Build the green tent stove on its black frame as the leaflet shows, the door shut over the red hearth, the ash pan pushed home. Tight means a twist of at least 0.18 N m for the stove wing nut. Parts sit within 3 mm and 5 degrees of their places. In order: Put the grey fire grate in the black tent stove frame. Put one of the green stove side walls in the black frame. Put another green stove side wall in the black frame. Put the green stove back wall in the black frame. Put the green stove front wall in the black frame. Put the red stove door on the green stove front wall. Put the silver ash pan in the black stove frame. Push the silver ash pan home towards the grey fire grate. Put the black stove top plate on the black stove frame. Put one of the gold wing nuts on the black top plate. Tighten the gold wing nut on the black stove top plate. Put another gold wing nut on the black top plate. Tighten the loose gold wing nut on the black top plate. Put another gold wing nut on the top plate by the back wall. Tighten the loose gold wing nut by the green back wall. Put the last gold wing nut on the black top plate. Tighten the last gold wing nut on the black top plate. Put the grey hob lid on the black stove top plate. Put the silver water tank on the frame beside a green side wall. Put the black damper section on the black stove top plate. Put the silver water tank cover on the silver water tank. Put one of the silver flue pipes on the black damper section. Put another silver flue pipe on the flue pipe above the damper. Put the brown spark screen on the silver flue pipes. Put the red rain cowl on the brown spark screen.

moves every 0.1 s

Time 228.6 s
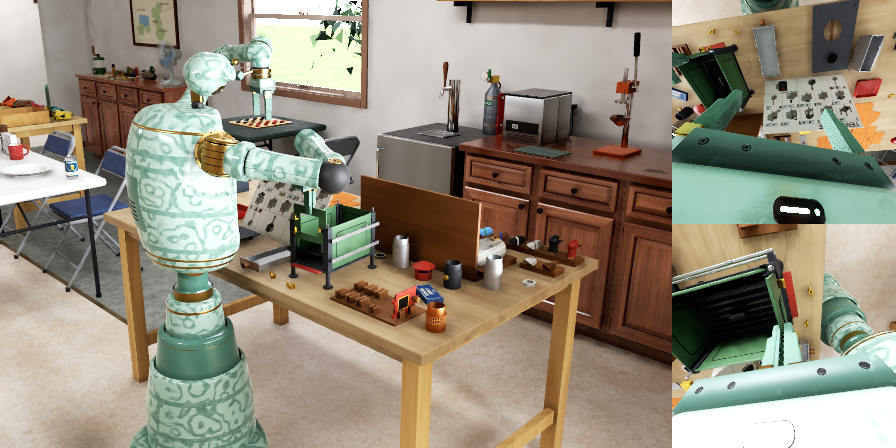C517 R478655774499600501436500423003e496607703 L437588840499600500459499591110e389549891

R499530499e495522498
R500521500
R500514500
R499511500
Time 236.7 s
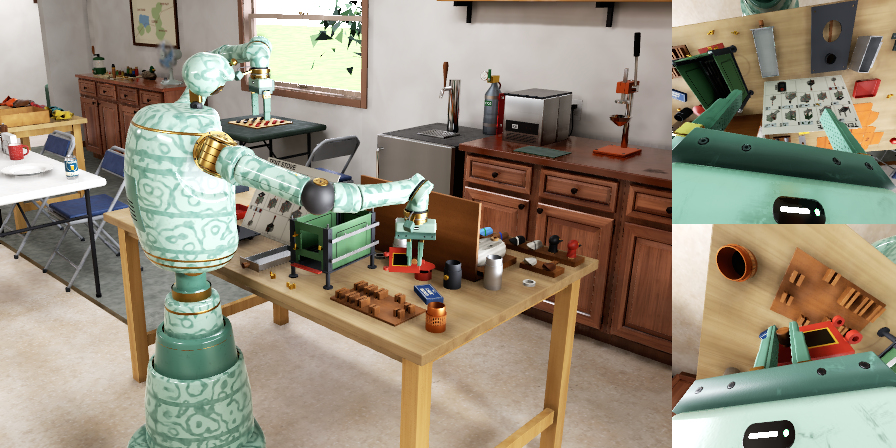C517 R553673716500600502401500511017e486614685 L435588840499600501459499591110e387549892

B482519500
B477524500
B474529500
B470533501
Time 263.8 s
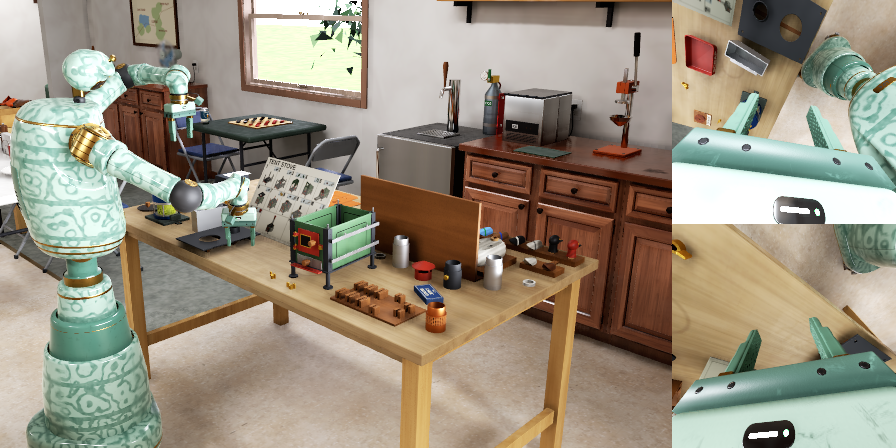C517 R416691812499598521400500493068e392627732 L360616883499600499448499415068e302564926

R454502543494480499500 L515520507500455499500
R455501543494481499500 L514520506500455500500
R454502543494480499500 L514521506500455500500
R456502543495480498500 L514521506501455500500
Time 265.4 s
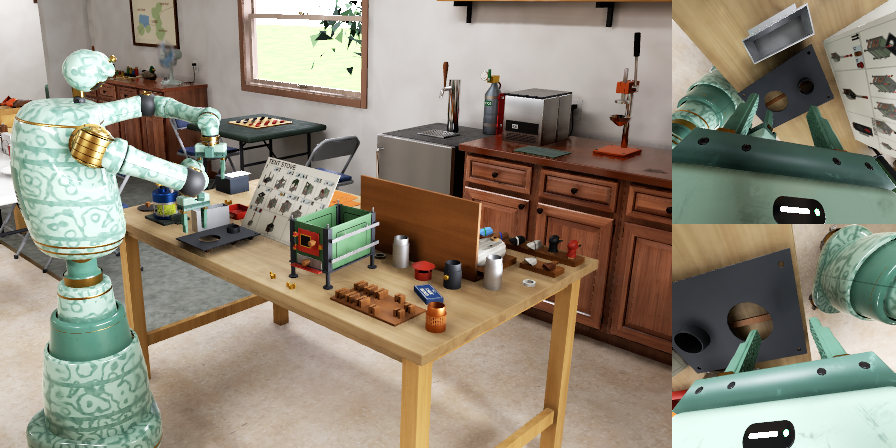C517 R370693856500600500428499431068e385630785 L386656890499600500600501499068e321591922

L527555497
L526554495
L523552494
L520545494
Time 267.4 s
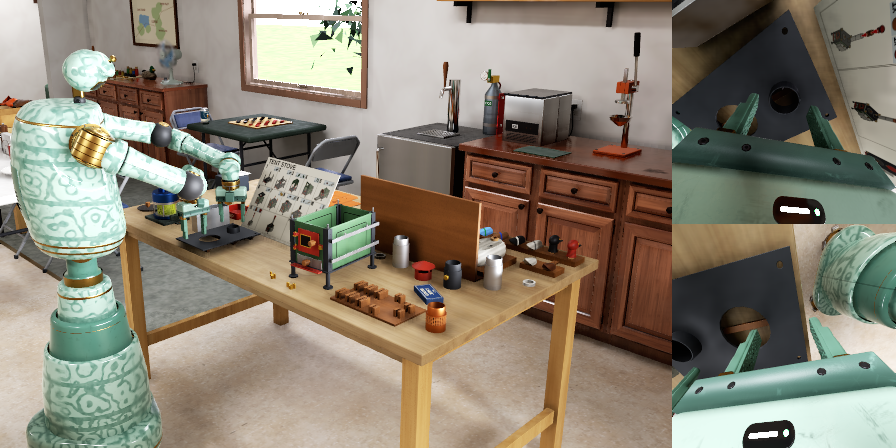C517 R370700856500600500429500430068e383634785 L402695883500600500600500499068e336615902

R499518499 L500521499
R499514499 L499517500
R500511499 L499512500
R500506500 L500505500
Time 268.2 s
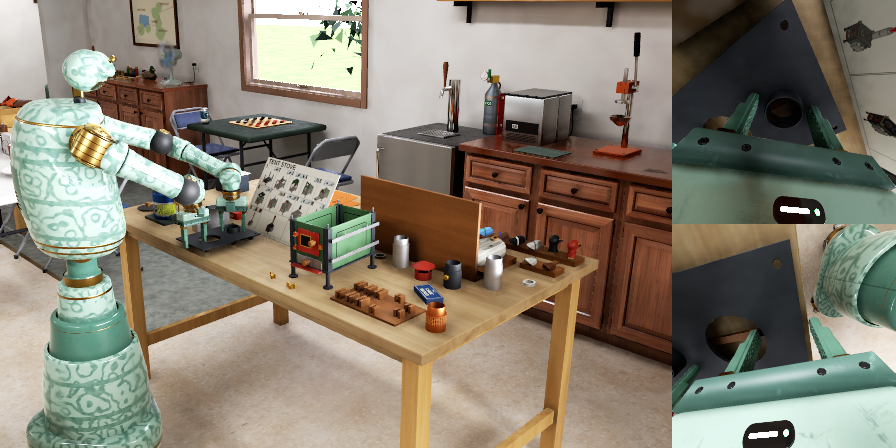C517 R370707856500600500429500430068e380637785 L402704883500600500600500499068e337620898

R500500499500500500460 L499499500500500500460
R499500500500500500460 L500499500500500500460
R499499500500500500490 L500499499500500500490
R499499500500500500490 L500499499500500500490
R499499500500500500490 L500499499500500500490
R499498500 L500498499
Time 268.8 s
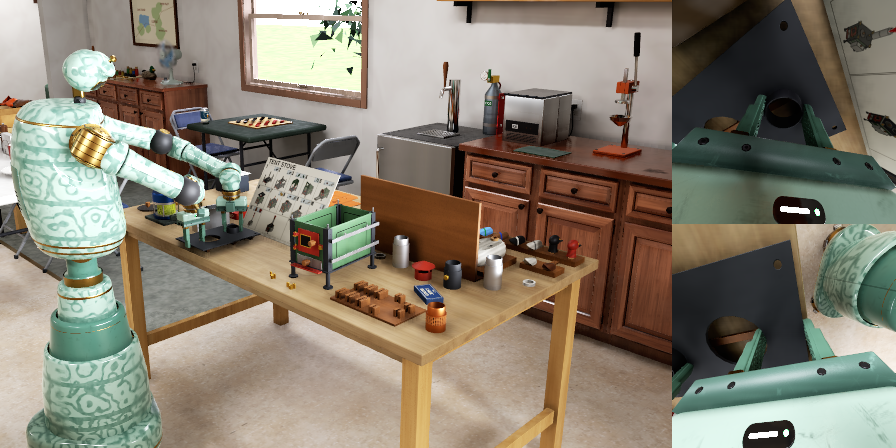C517 R370707855500600500429500430052e380637785 L402704883500600500600500499050e337620898

R499492500 L500492499
R500483500 L500483499
R504471498501498499500 L503470499501497499500
R509461494501495499500 L504460498501495499500
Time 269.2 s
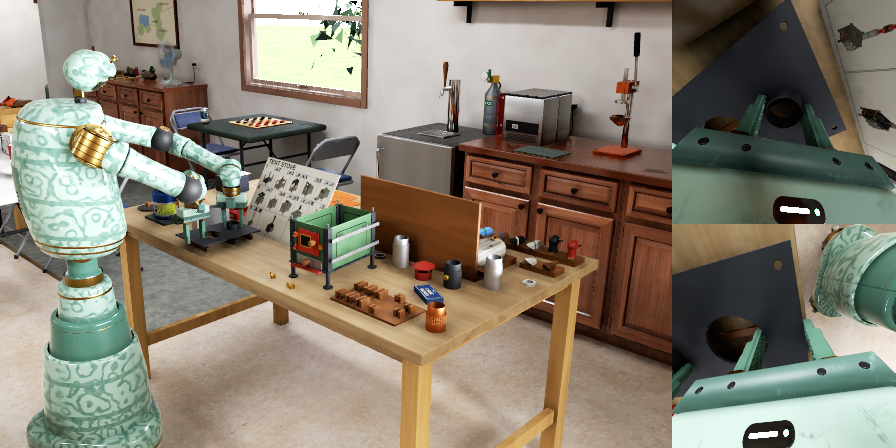C517 R370702855500600499429500429052e383635784 L403698883500600501600500500050e337617900

R515457489501492500500 L507457497500492499500
R520457486501490500500 L510457496500489499500
R521457484501489500500 L511458495500489499500
R522456484501489500500 L512456494500489499500
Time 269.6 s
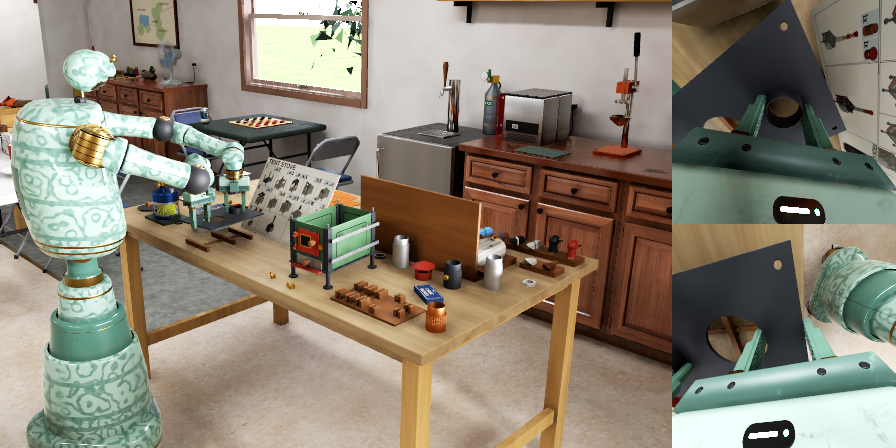C517 R378685849500600499440499420052e391625778 L406682881499600501599501513050e339608901

R521456484501489500500 L511456494500488499500
R520458484501489500500 L510457494500488498500
R520458484501489500500 L510457494500488498500
R520458484502489500500 L510457494500488498500
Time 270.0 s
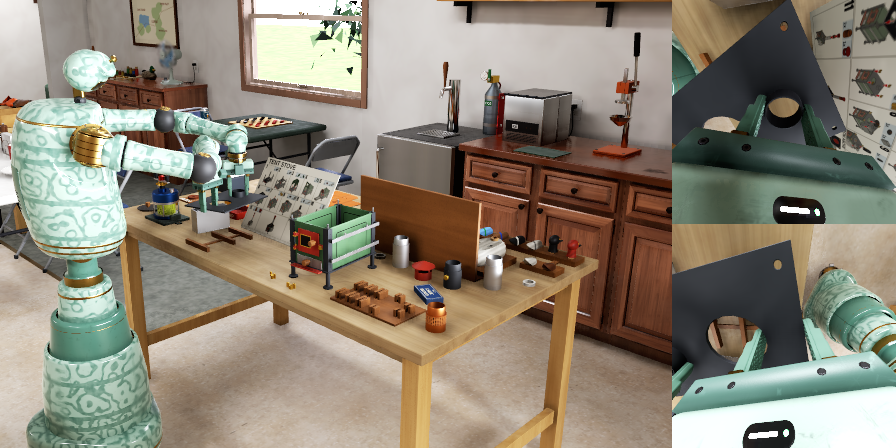C517 R388668843500600499453499412052e397614771 L410665878498600500596502529050e341599899

R519459484502489500500 L510458494501488498500
R518461485502489500500 L509460494501489498500
R513469488501491500500 L507468496501491498500
R508478492501494500500 L505477499501494498500
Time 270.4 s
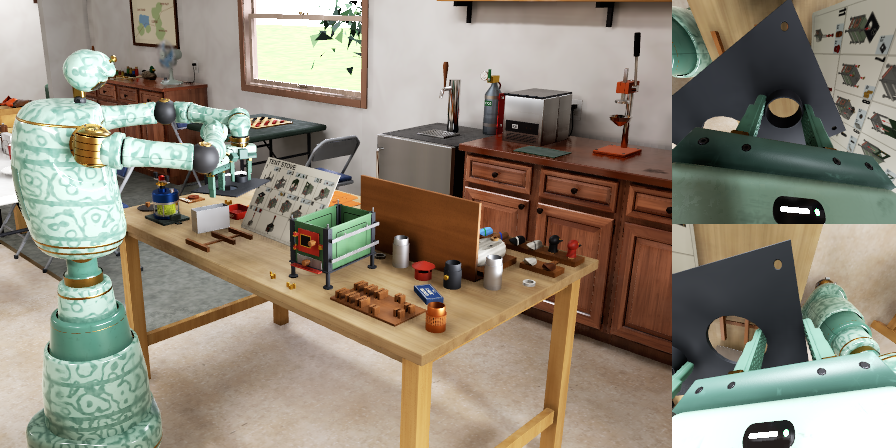C517 R396654837500600499466499406052e400605764 L412651875498600500591502542050e343591895

R502487496501496500500 L504486501501496498500
hold
R497497498
L501496503
hold
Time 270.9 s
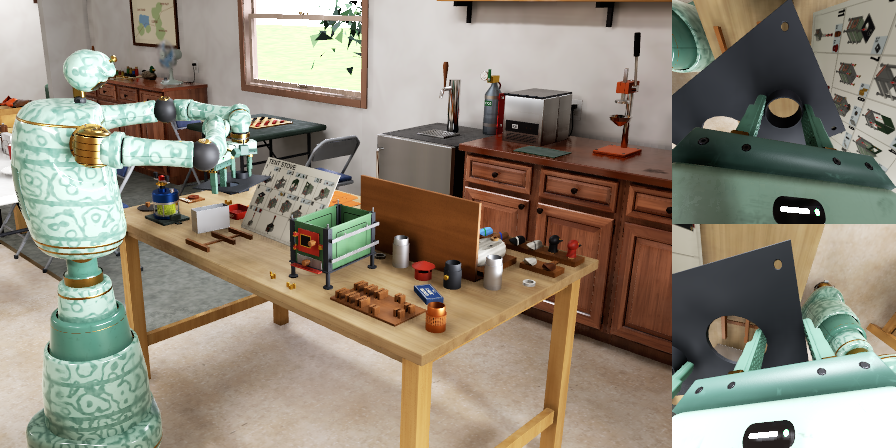C517 R398651836500600499468499405052e400604763 L413648874498600499590502544050e343590894

hold
hold
B502499498
B505499496
B507498495
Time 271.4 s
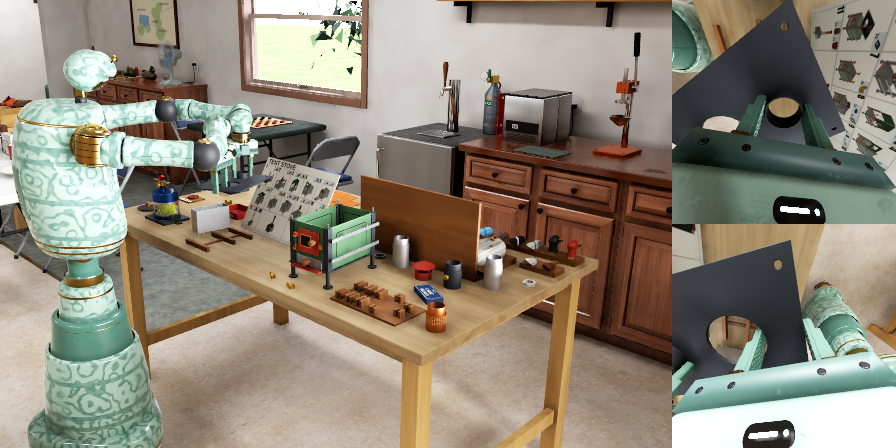C517 R399651835500600499467499406052e401604763 L415648873498600499590502544050e345590894

B508497494
B509497493
B511497491
B513496489
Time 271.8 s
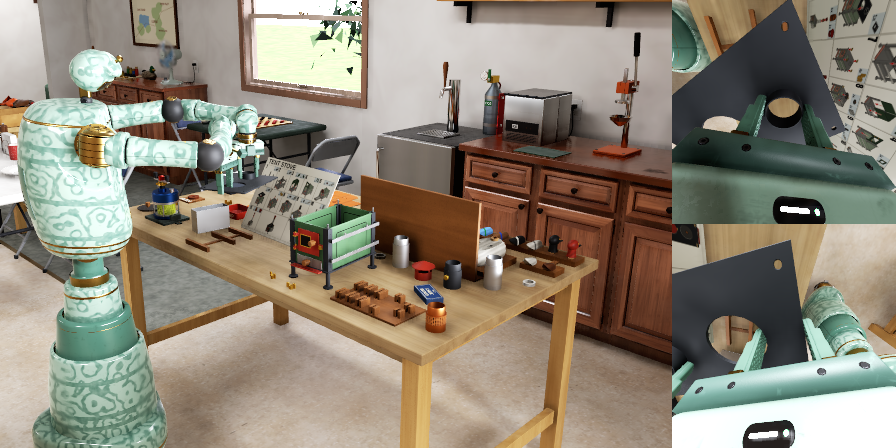C517 R404651833500600499465499406052e404604761 L421648871498600499591502541050e351590893

B514495488
B515495487
B517494486
B518494485
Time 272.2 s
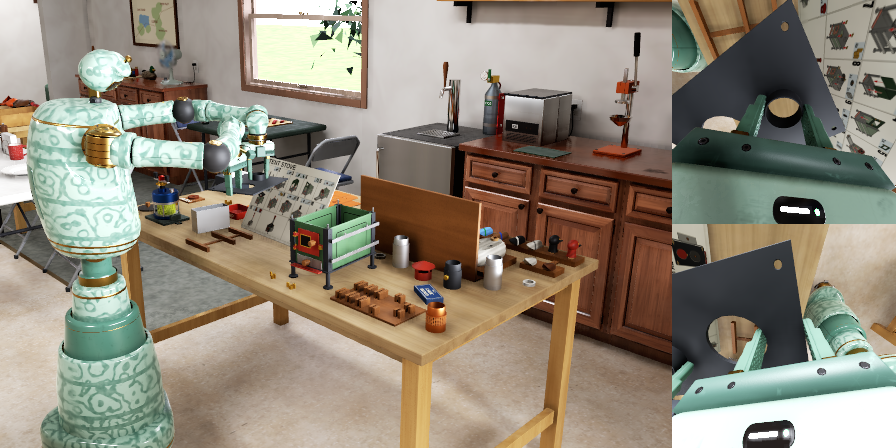C517 R413651829500600499461499408052e409604757 L430648866498600500593502538050e361590891

B519494485
B521493483
B522492482
B523492481
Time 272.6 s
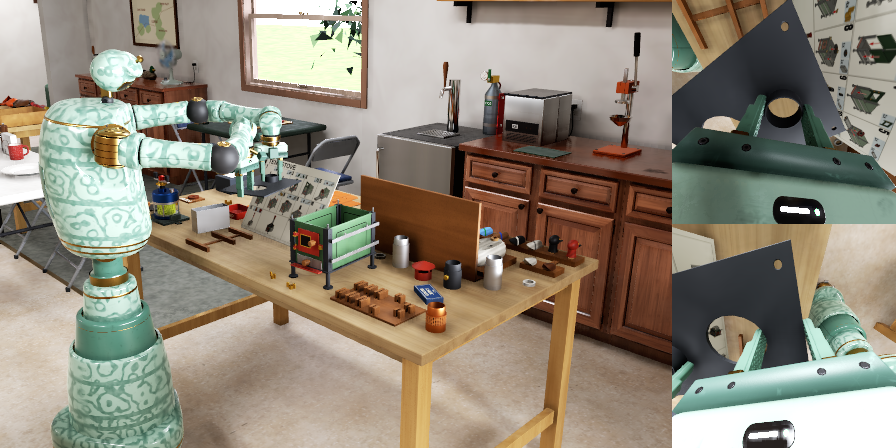C517 R424651823500600499457499410052e416604752 L443648860498600500594502533050e375590888

B523493481
B523492481
B524492480
B525492480
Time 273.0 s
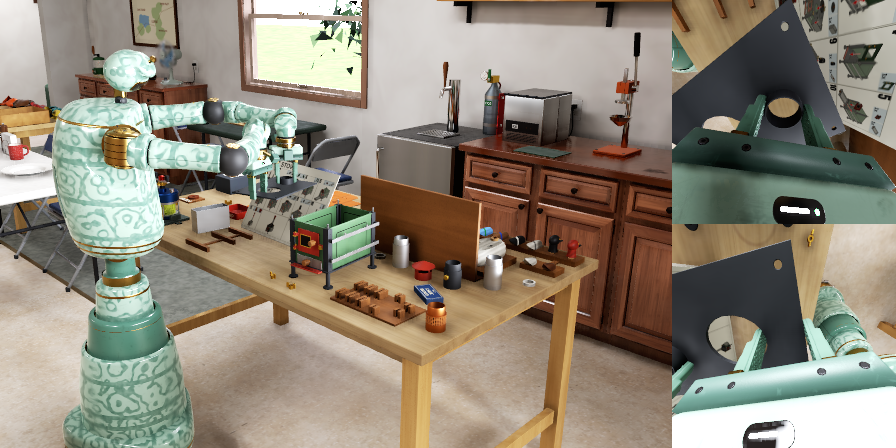C517 R435651817500600499451499413052e424604746 L457648852498600500596502527050e390590884

B525492480
B525491480
B525491479
B525491479
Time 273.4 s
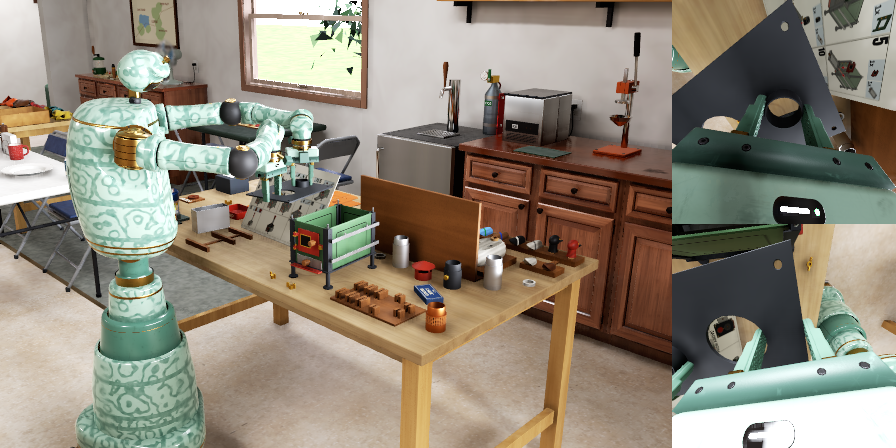C517 R447651808500600499446499416052e431604739 L471648842498600500598502522050e406590878

B525492479
B525492480
B525492480
B524492481
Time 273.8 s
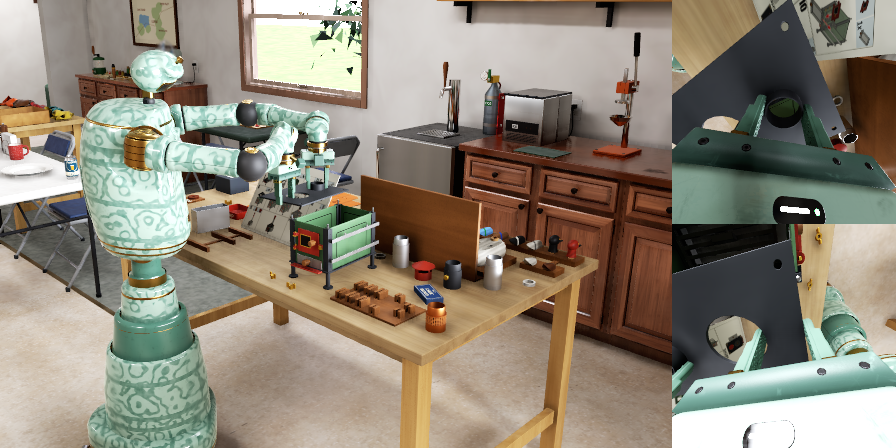C517 R459651800500600499441499419052e439604731 L484648832498600500599502516050e422590872

B523492481
B522492482
B521493482
B520493483
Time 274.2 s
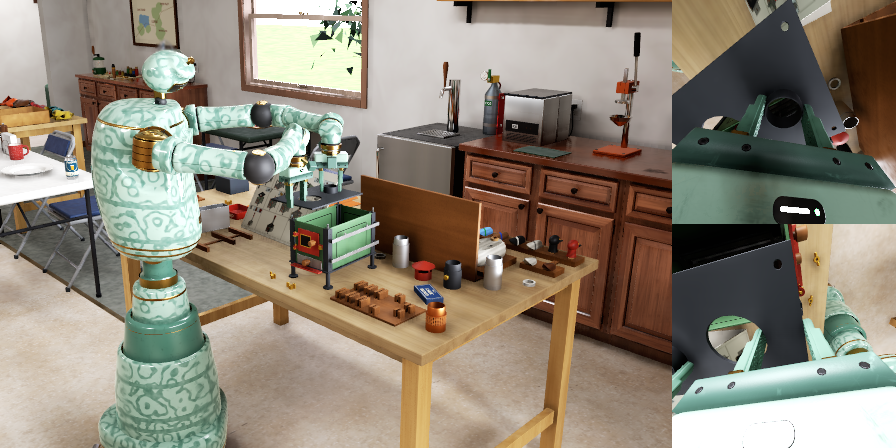C517 R468651792500600499437499422052e445604724 L495648822498600500599502510050e435590865

B519494484
B518494485
B517494486
B516495488
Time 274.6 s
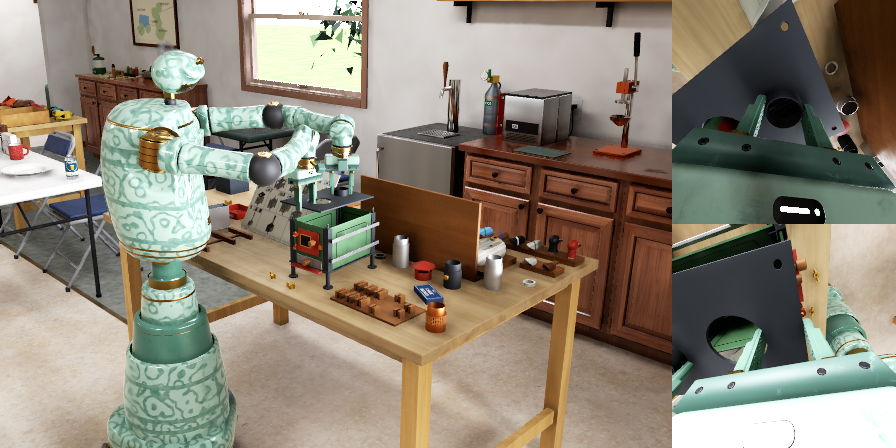C517 R475651784500600499434499425052e449604718 L504648814498600500600502506050e446590860

B514496489
B512496490
B511496491
B509497492
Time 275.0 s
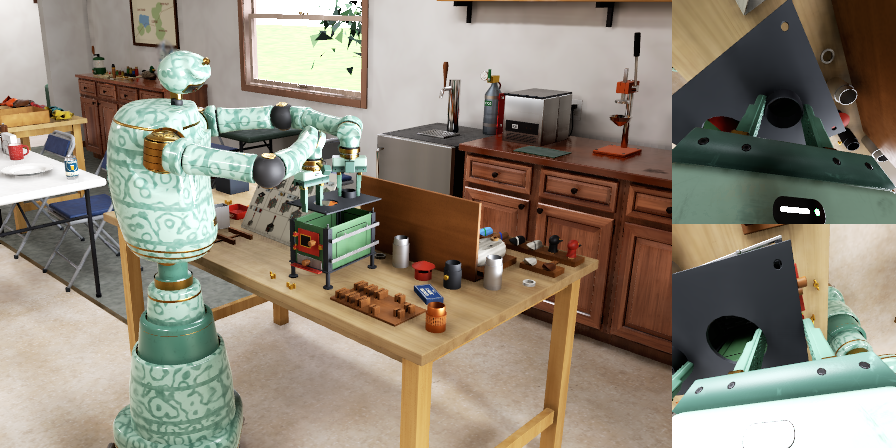C517 R480651780500600499432499427052e452604713 L510648809498600500600502503050e454590855

B508497494
B506498495
B504499497
hold
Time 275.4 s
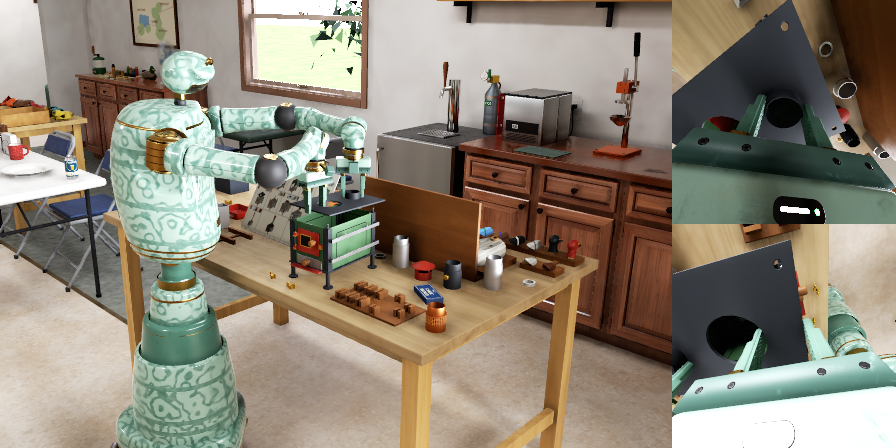C517 R482651777500600499431499428052e454604711 L512648806498600500600502502050e457590853

hold
hold
hold
hold
R495502500500498500500 L497502502500498499500
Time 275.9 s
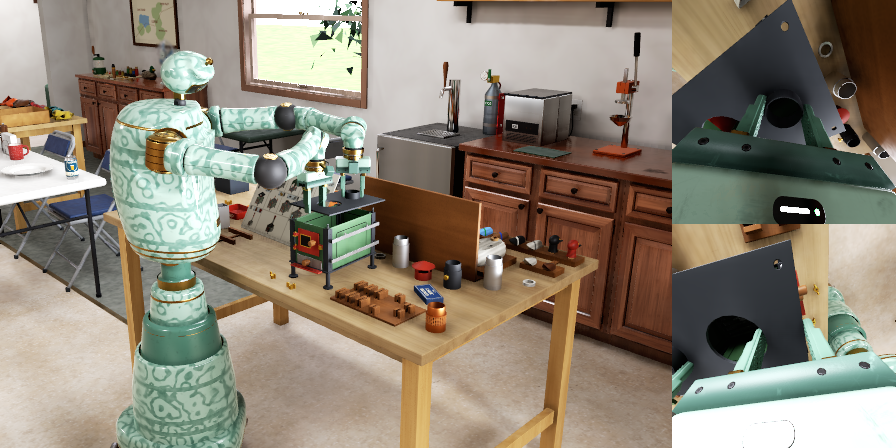C517 R482651778500600499431499428052e454604711 L512648806498600500600502502050e457590853

R491507499501496500500 L494507503500497498500
R489510499501495499500 L491509504500496498500
R489509500501495499500 L491507505500495498500
R491505500501496500500 L495504505
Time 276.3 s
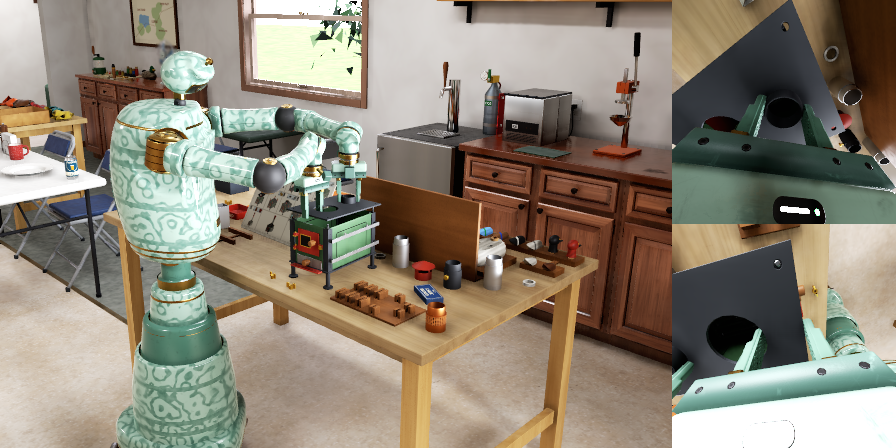C517 R480656777500600499434499425052e453607710 L508653807498600500600502507050e457592858

hold
L502496502
hold
hold
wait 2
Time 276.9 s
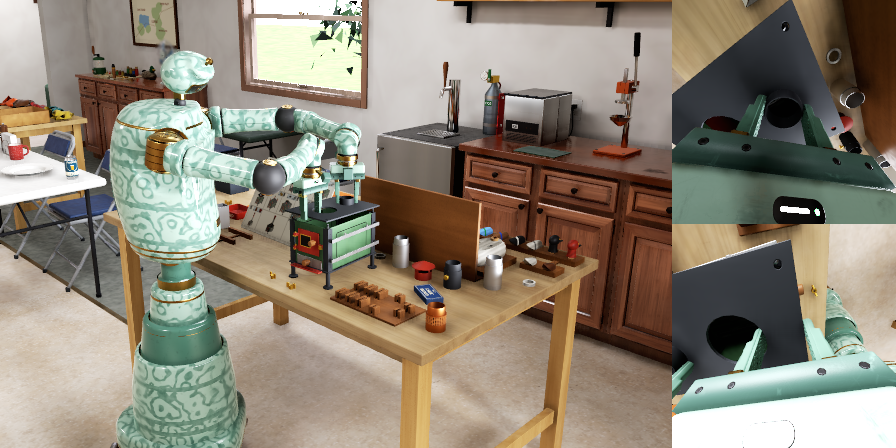C517 R479656777500600499434499425052e453607710 L507654807498600500600502507050e457592859

R498500500501497500500 L502498503500498498500
R500502499501495500500 L502500504500496498500
R499504499 L502502503
R497505499 L503503502
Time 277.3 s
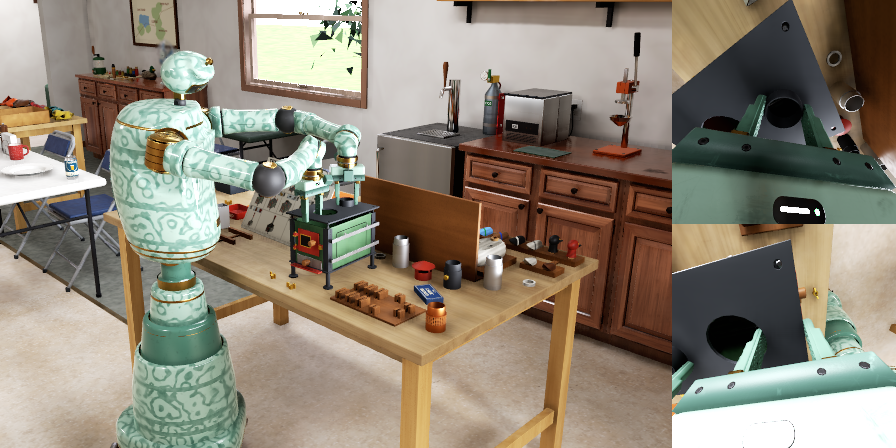C517 R480658777500600499436499423052e452609710 L507655808498600500599502510050e457593859

R496506500 L502504502
R496506500 L502505502
R497506500 L502505503
R497505500 L503503503
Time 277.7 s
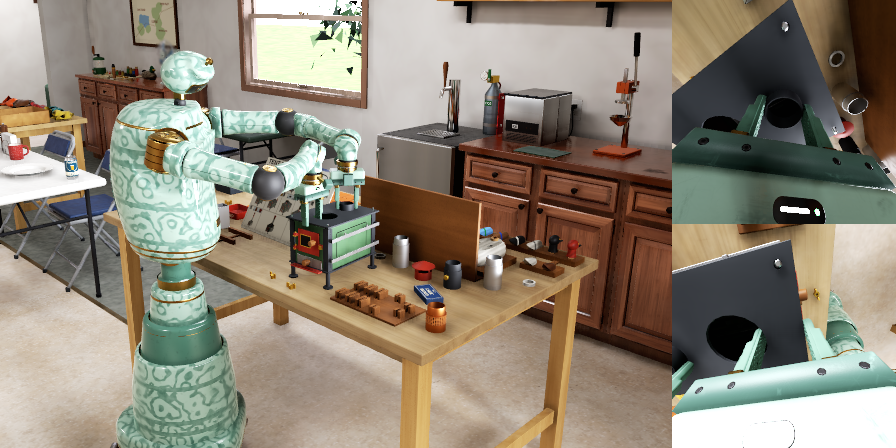C517 R480662777500600499436500423052e452611710 L507659807498600500599502510050e457595859

R497502500 L503501502
R496500500
hold
R496499500500498501500
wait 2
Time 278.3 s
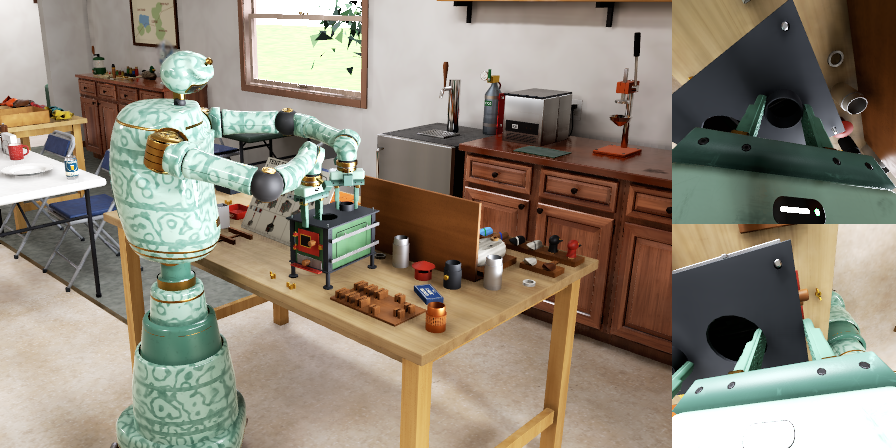C517 R480662777501600500436501423052e451613709 L507659807499600500599501510050e457596859

R497501500500498501512 L503503502500499499515
hold
L500502501
hold
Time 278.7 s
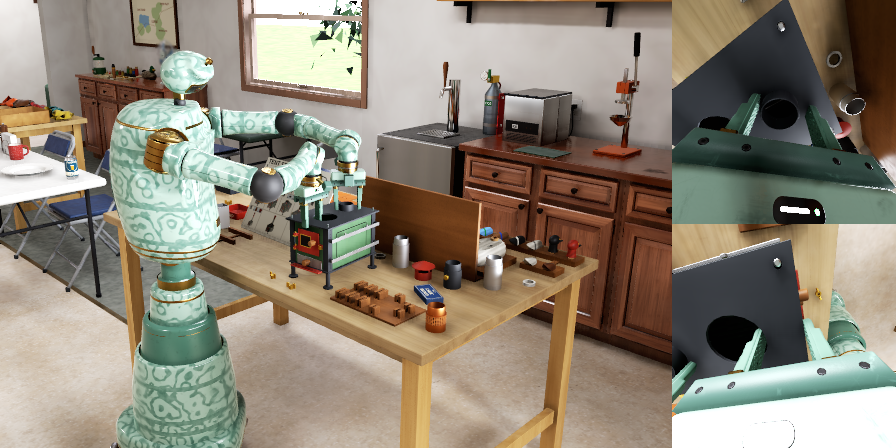C517 R480663777501600501436501423052e451613709 L508659808499600500599501511065e457596859

hold
hold
hold
hold
R499499500 L499499500
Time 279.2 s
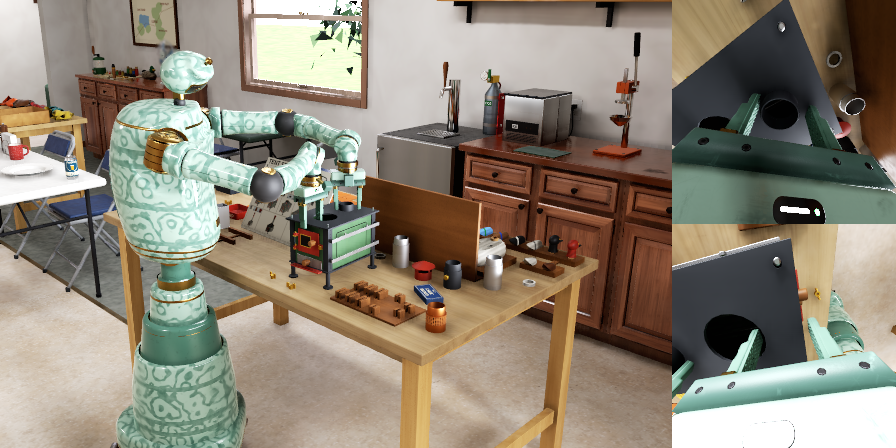C517 R479663777500600500437501422064e451613709 L508659808500600500599500511064e457596859

R499492500 L499494500
R499483500 L500486500
R499475500 L500477500
R498472499500501500500 L499472501
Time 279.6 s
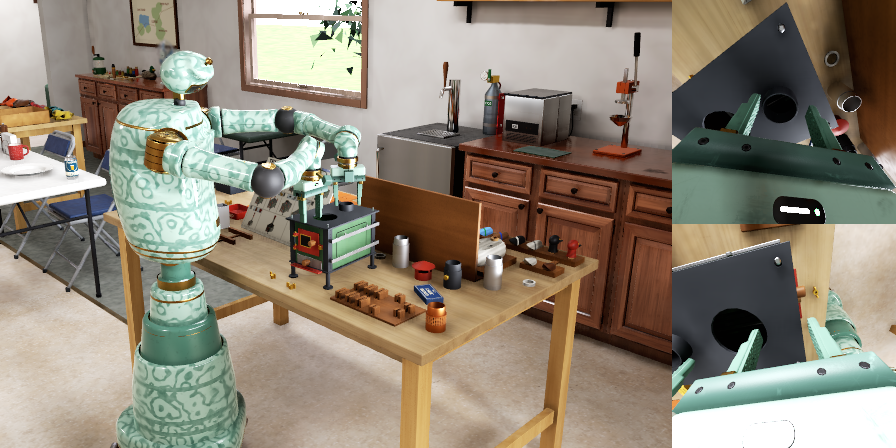C517 R479657777500600500438501422064e452608709 L508654808500600500599500511065e457593860

R496478497500508501500 L499476507
R493488495501517501500 L499484516
R488497493503528502500 L499493528
R483501489504538502500e492496478 L499497538
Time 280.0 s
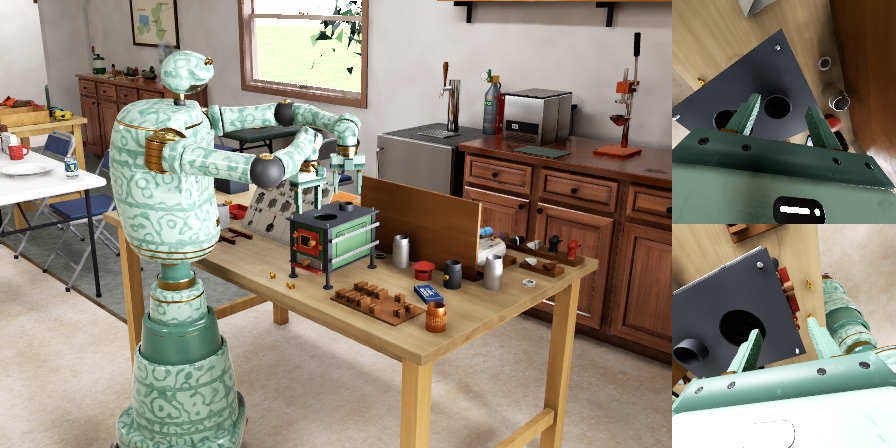C517 R476651775499600503421501439064e452602705 L508647815500600500599500511065e456588866

R481504488504542502500e490498476 L499499541
R481506488505545502500e488499474 L499499540
R483509489506545501500 L499500531
R485513489505545501500 L499500520
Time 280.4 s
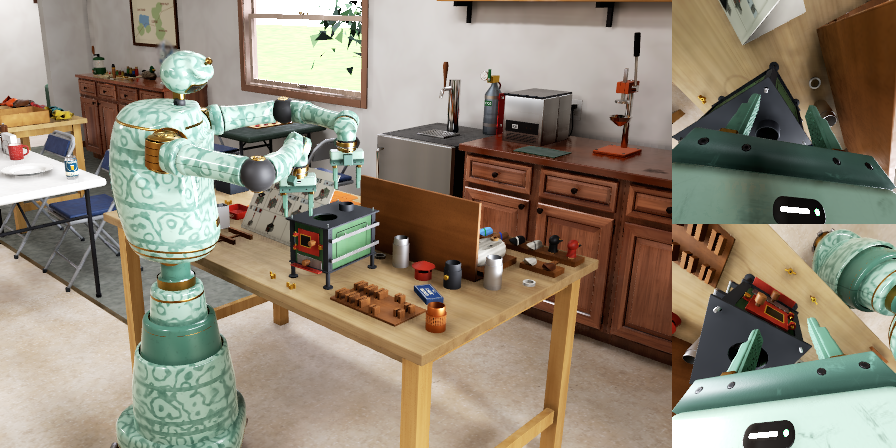C517 R469654770501599510400501498064e447602694 L508647831500600500599500511065e453588878

R488516490505546500500 L499499510
R490519491505546498500
R493521493505545497500
R495521494504544497500
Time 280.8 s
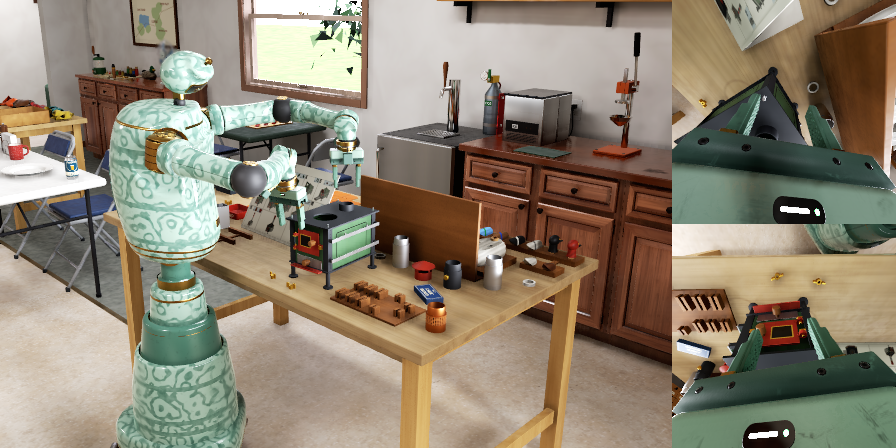C517 R464662766512598514421501561064e442604687 L508647833500600500599500511065e452588880

R497521495503542497500
R498520496503540496500e500512503
R498517497502531496500
R498516497501522497500
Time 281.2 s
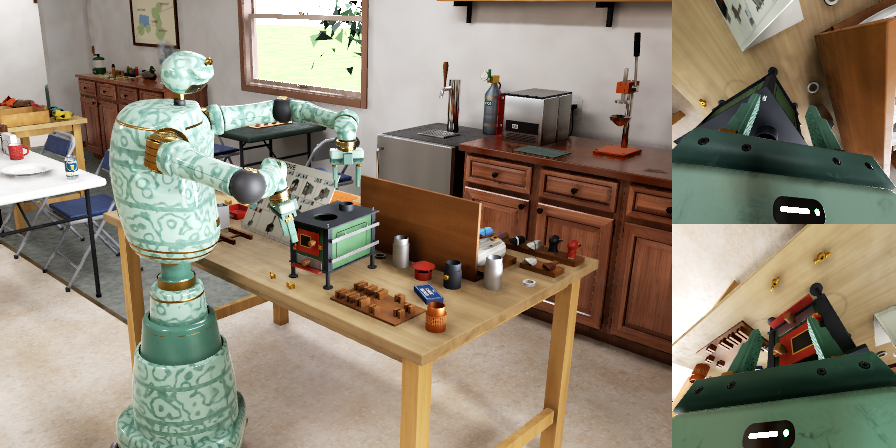C517 R464670764523597508465500594064e442608688 L508647833500600500599500511065e453588880

R497524497500515499500
R495534496500510499500
R493543494
R493545494
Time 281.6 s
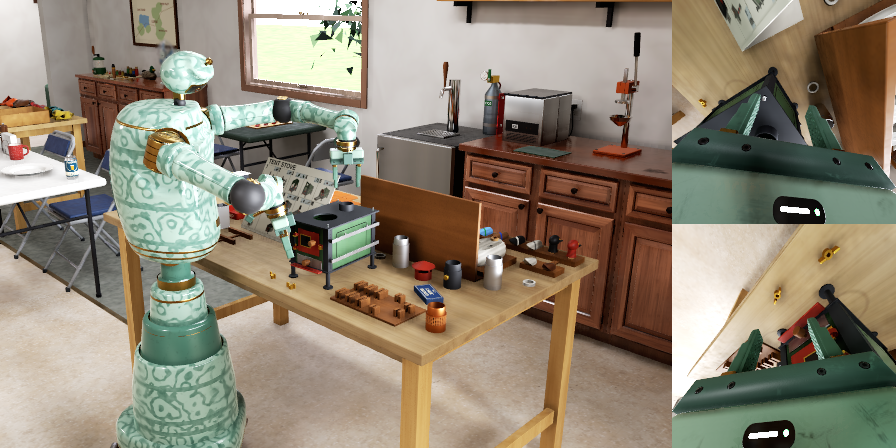C517 R462684763526597505481500598064e440616689 L508647833500600500599500511065e453588880

R494536495500500500500
R496523497
R498511499
hold
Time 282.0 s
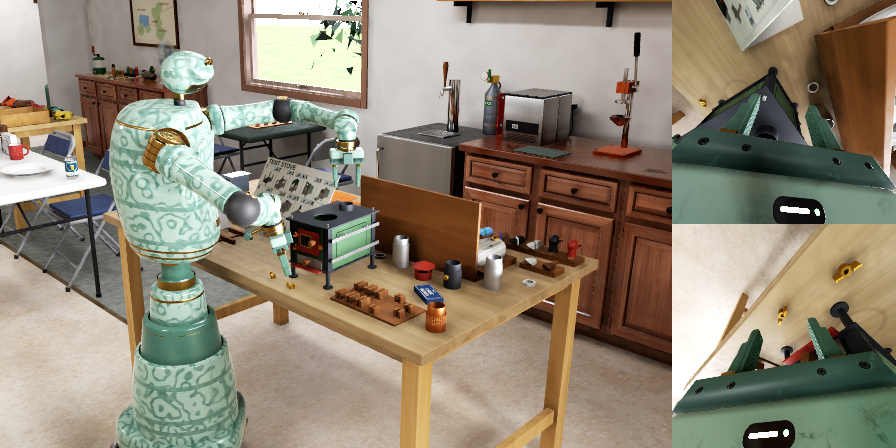C517 R460695761525597505481500598064e437623689 L508647833500600500599500511065e453588880

hold
hold
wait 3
R501506499500499500469
R503513499500497500500
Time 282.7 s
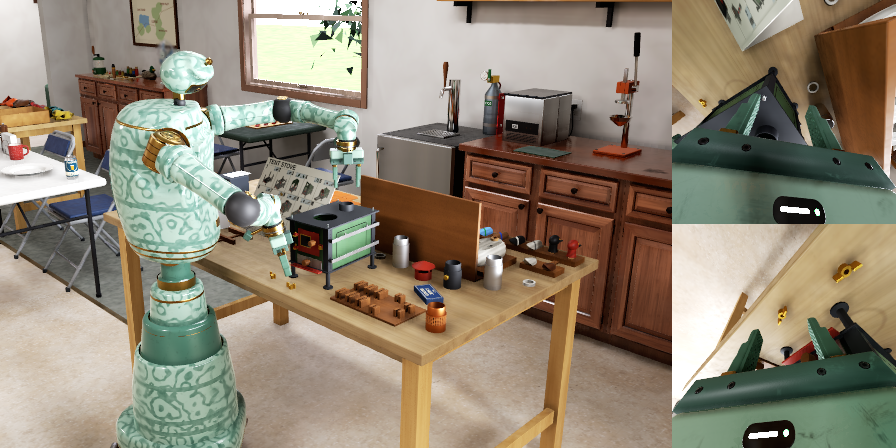C517 R461696761526597505481500598059e437624689 L508647833500600500599500511065e453588880

R505519499500496500500
R506520499500496500500
R505518500
R503514500
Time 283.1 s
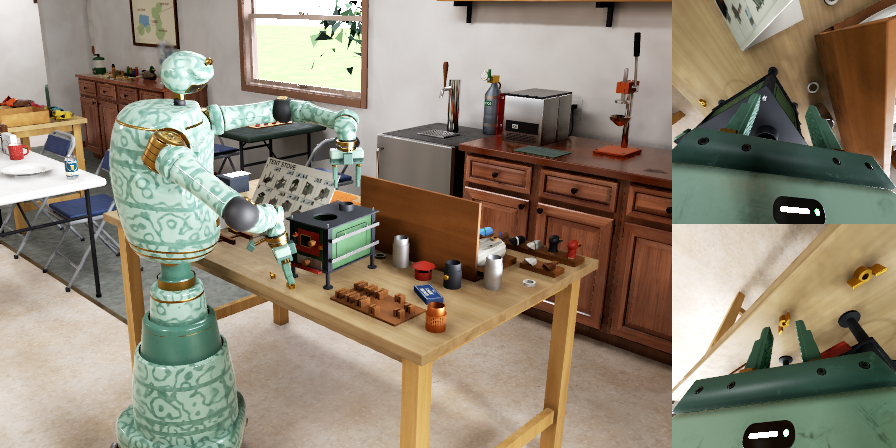C517 R463704761525597506476500597033e436627690 L508647833500600500599500511065e453588880

R501508500
hold
hold
hold
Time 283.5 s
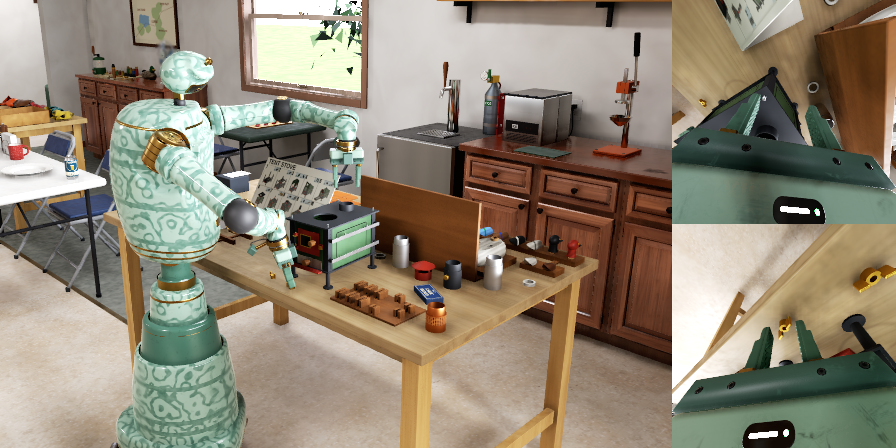C517 R463706761525597506476500597033e436629690 L508647833500600500599500511065e453588880

R500499500500500500467
hold
hold
hold
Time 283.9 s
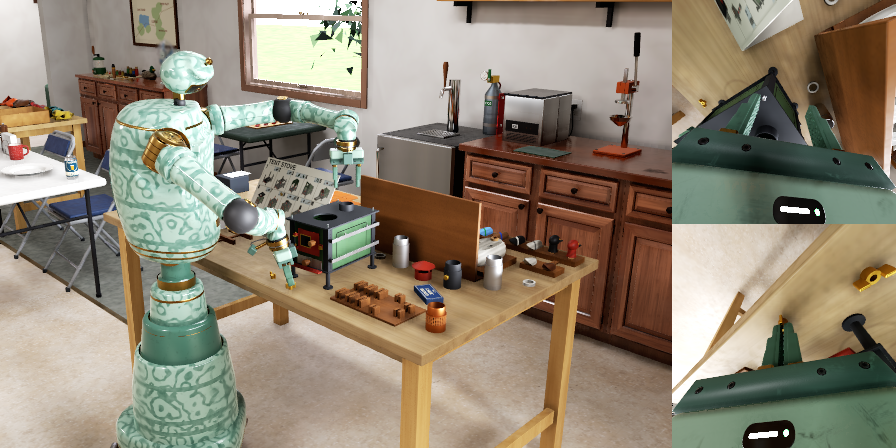C517 R463706761525597506476500597003e436629690 L508647833500600500599500511065e453588880

hold
hold
R499496501
R499489501
R500479501
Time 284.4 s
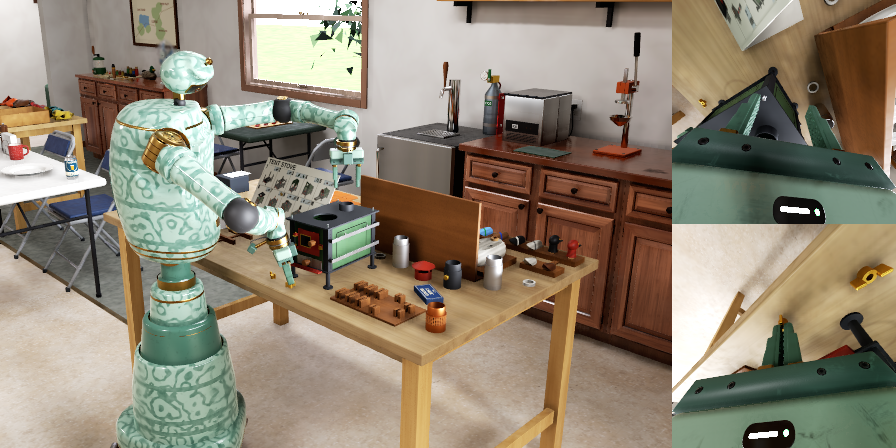C517 R463704761525597506476500597003e436628690 L508647833500600500599500511065e453588880

R500470502
R500460504500499500500
R500452506500498500500e511471499
R500445509500497500500
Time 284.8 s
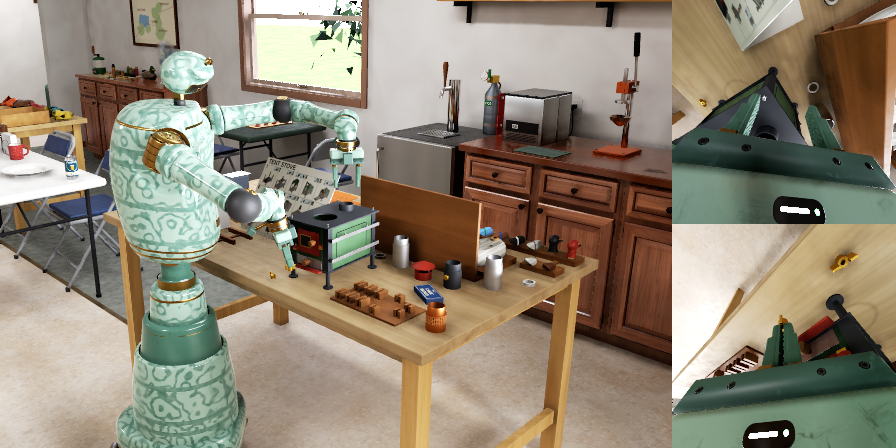C517 R463688763525596507474500597003e439619688 L508647833500600500599500511065e453588880

R500442510500497500500
R499441511
R499441511500498500500
R500445516500497500500
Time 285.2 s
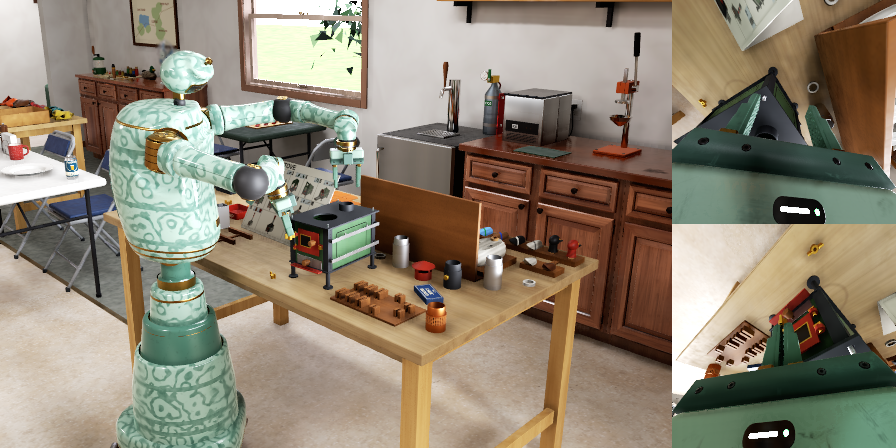C517 R463664767526596508471500596003e444604690 L508647833500600500599500511065e453588880

R500452524500497501500
R500464533500498501500
R500479539500498500500
R500490536
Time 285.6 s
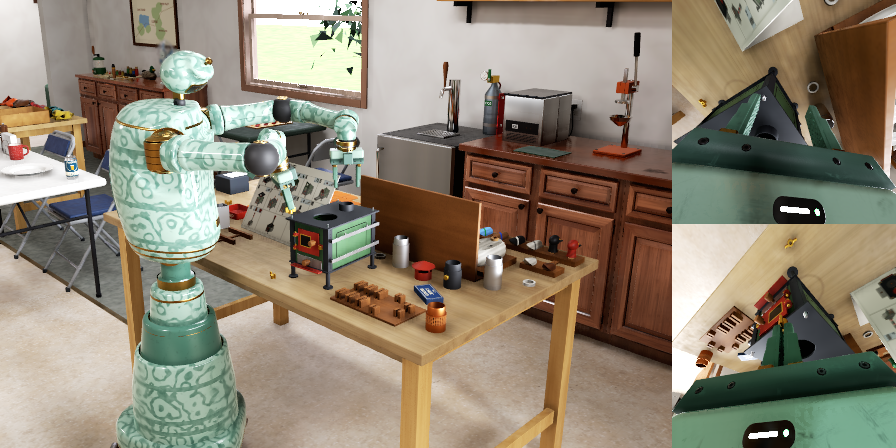C517 R463649779524597508467500595003e451591702 L508647833500600500599500511065e453588880

R500496527
R500499516501499500500
hold
hold
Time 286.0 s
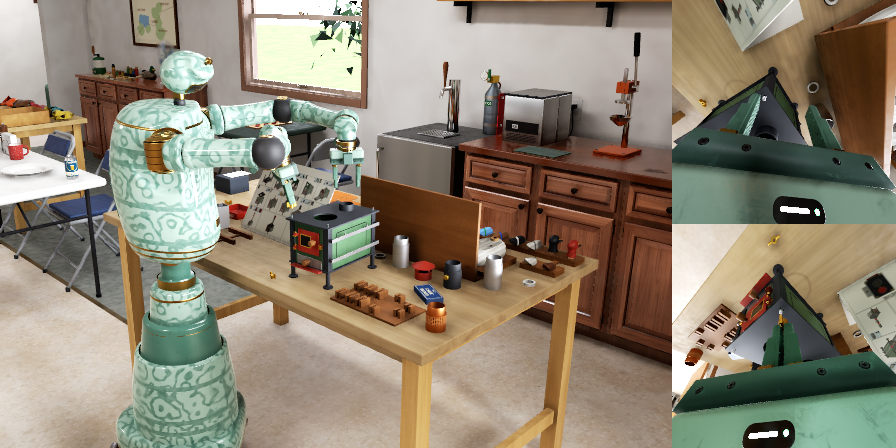C517 R463648787524597509466500594003e453590709 L508647833500600500599500511065e453588880

hold
hold
hold
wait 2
R500504500500500499500
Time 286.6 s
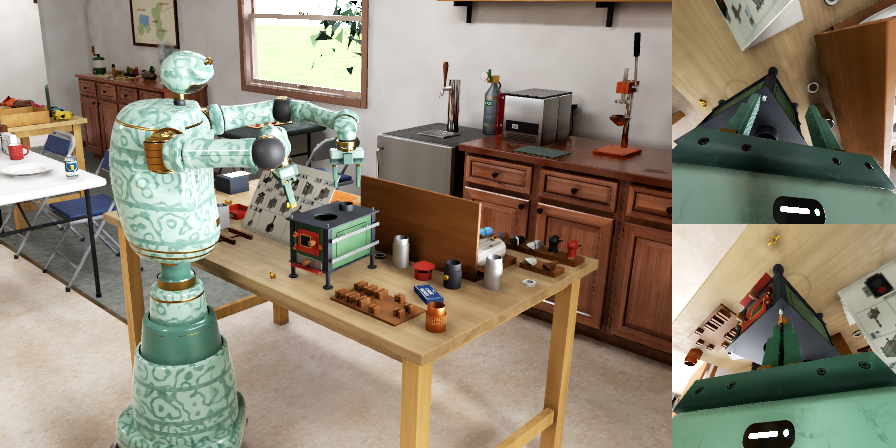C517 R464648787525597509466500594003e453590709 L508647833500600500599500511065e453588880

R500509500
R500511499500500499500
R500510499
R500509499
